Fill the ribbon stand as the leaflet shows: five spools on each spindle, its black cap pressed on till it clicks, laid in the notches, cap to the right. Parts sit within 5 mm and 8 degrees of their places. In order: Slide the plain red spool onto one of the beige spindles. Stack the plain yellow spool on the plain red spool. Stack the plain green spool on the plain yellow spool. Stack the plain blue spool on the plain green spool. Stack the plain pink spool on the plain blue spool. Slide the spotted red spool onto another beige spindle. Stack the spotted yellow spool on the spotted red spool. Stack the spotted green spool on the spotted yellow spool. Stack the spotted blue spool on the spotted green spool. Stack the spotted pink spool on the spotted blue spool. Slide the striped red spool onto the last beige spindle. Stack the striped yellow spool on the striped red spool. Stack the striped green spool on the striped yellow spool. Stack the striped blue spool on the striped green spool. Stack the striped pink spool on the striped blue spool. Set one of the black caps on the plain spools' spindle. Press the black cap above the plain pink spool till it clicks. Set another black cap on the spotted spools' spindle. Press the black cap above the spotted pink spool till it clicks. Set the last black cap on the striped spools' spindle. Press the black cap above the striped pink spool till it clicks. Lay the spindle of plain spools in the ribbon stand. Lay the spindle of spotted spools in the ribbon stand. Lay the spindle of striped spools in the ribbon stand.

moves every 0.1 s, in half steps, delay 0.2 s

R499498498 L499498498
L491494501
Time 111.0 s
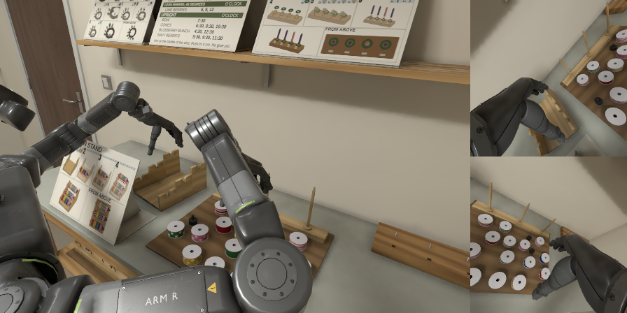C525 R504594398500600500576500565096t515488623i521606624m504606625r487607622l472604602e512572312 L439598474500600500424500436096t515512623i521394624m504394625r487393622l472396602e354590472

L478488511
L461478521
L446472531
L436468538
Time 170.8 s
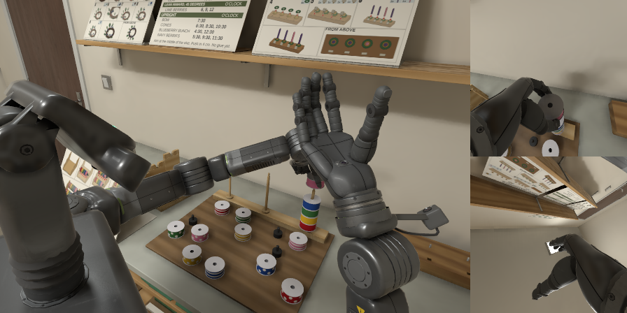C525 R535514340489401502472504596096t515488623i521606624m504606625r487607622l472604602e546633287 L566611448544590502506500400053t515486624i524419626m506419625r490457556l478458551e471592417

L499510496501500504500
L499518496
L497522497
L497526497
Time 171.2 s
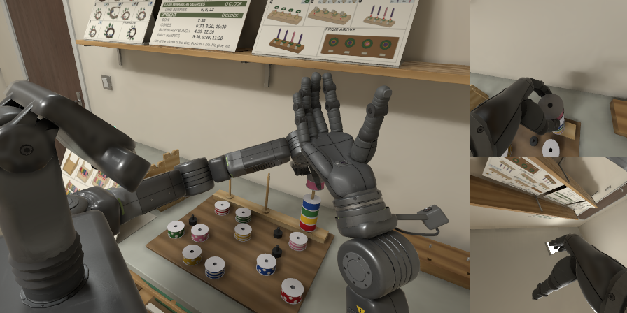C525 R535514340489401502472504596096t515488623i521606624m504606625r487607622l472604602e546633287 L566612448542590503506500400053t515487624i524419625m506419625r490457556l478458551e471593417

L499524498
L499516498
hold
hold
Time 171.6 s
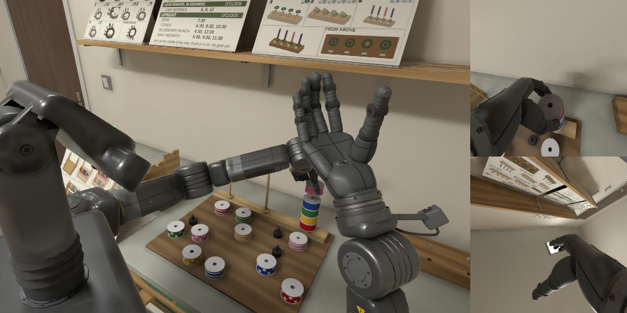C525 R535514340489401502472505596096t515488623i521606624m504606625r487607622l472604602e546633287 L566618448542591503506500400053t515487624i524419625m506419625r490457556l478458551e471596417

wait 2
L497510500
L497524500
L497530500
L499522498
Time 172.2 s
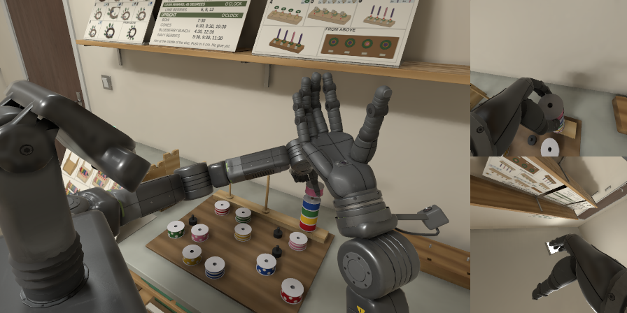C525 R535514340489401502472504596096t515488623i521606624m504606625r487607622l472604602e546633287 L567619448542591503506500400053t515487624i524419625m506419625r490457556l478458551e471597417

L499512498
hold
hold
L497498497t501489499i499505500m500506499
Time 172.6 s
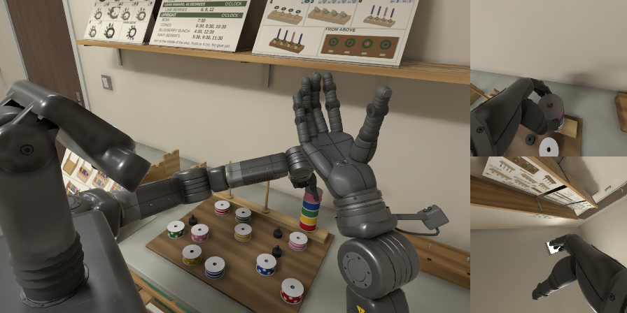C525 R535514340490401502472505596096t515488623i521606624m504606625r487607622l472604602e546633287 L566624448542591503506500400053t515487624i524419625m506419625r490457556l478458551e470600417

L496496498t500496500i500502500m500502500
L483482499t500501500i500499500m500499500
L468464496t500501500i500499500
L449448483t500502500i500498500m500498500
